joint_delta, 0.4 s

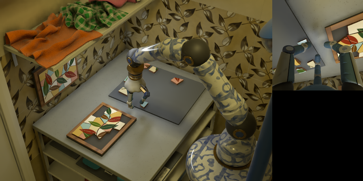R joints -16 30 -23 98 13 52 -49, 541 -21 66, 4 -2 -100, 80 60 2, 42, tips 0 -29 146, 25 14 146, -25 15 146. Torso joints 440. Base. Camera -162 1028 1206, 42 -63 -65, -84 -55 -1

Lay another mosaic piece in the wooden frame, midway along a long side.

R529530447500554512582501t500500500i500500500m499500500 B500500500
